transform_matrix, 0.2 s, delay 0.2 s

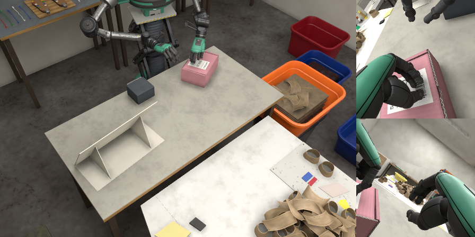R 510 -62 168, 65 32 -69, 62 30 72, 18, tips 15 30 124, 24 63 125, 6 64 125, -10 41 66, -22 39 60. L 477 71 109, -4 -5 -100, -80 61 1, 8, tips 15 -35 124, 24 -59 125, 6 -58 125, -10 -40 66, -21 -39 60. Base. Camera 1828 -637 1341, -59 27 -76, 40 91 1
right matrix: -0.436 0.624 0.649 0.510 0.900 0.298 0.318 -0.062 0.004 0.722 -0.691 0.168; gripper: 0.018; thumb: 0.015 0.030 0.124; index: 0.024 0.063 0.125; middle: 0.006 0.064 0.125; ring: -0.010 0.041 0.066; little: -0.022 0.039 0.060
left matrix: -0.605 -0.795 -0.043 0.477 -0.794 0.606 -0.046 0.071 0.062 0.006 -0.998 0.109; gripper: 0.008; thumb: 0.015 -0.035 0.124; index: 0.024 -0.059 0.125; middle: 0.006 -0.058 0.125; ring: -0.010 -0.040 0.066; little: -0.021 -0.039 0.060
base: 0.000 0.000 0.000

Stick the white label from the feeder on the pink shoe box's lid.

right matrix: -0.436 0.624 0.649 0.511 0.900 0.299 0.317 -0.062 0.004 0.722 -0.692 0.168; gripper: 0.046; thumb: 0.015 0.016 0.124; index: 0.024 0.077 0.125; middle: 0.006 0.078 0.125; little: -0.021 0.039 0.059
left matrix: -0.604 -0.796 -0.045 0.457 -0.794 0.606 -0.047 0.096 0.065 0.008 -0.998 0.156; gripper: 0.053; thumb: 0.015 -0.013 0.124; index: 0.024 -0.080 0.125; middle: 0.006 -0.081 0.125; little: -0.021 -0.039 0.059
